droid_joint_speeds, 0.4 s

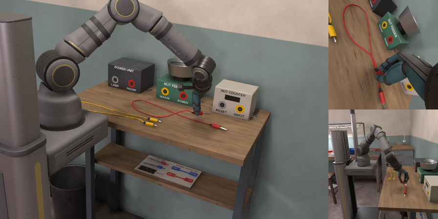R joints 31 42 -24 91 64 54 -119, 439 -307 852, -1 -13 -99, 89 45 -6, 10, tips 13 27 104, 18 50 105, 3 51 105. Torso joints 522. Base. Camera -721 -694 1381, 84 37 -40, 43 -90 7

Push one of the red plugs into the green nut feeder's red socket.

[-0.08, 0.05, 0.08, -0.18, -0.30, 0.26, -0.23, 1.00, 0.000, 0.000, 0.000, 0.000, 0.000, 0.000, 0.000, 0.000, 0.000, 0.000, 0.000, 0.000, 0.000]
